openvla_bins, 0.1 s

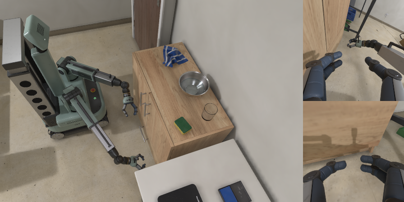R -59 519 1806, 81 23 53, 12 83 -54, 29, tips 0 -24 129, 12 23 131, -12 23 131. L -170 108 1758, 21 98 -3, -84 16 -51, 55, tips 0 37 146, 12 -36 147, -12 -35 147. Camera 1849, 5 -55 -83

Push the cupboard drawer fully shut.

done
